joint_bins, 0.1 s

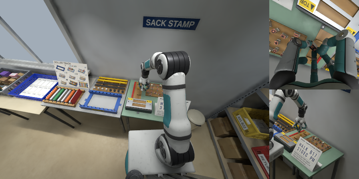R joints -7 37 96 2 53 -46, 596 73 142, -11 1 -99, 62 78 -6, 16, tips 0 -24 146, 26 -9 109, 7 10 147, -7 10 146, -26 -8 108. Torso joints 731. Base. Camera 19 185 851, 62 -2 -78, -3 -100 0

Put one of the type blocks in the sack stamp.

123 120 140 136 125 165 2 128 128 128 128 128 128 128 128 128 128 128 128 128 128 128 128 128 128 128
